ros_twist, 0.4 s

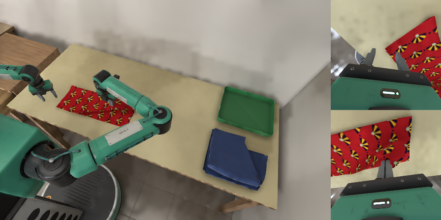R 509 -147 120, -1 0 -100, 1 -100 0, 2. L 430 249 84, 0 0 -100, 71 -71 1, 60. Base. Camera 27 -628 1006, 52 16 -84, 34 -94 4

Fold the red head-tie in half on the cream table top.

right_twist: {linear: {x: 0.011, y: 0.005, z: 0.003}, angular: {x: 0.00, y: 0.00, z: 0.00}}
right_gripper: {position: 0.001}
left_twist: {linear: {x: 0.000, y: 0.000, z: 0.000}, angular: {x: 0.00, y: 0.00, z: 0.00}}
left_gripper: {position: 0.060}
cmd_vel: {linear: {x: 0.000, y: 0.000}, angular: {z: 0.000}}
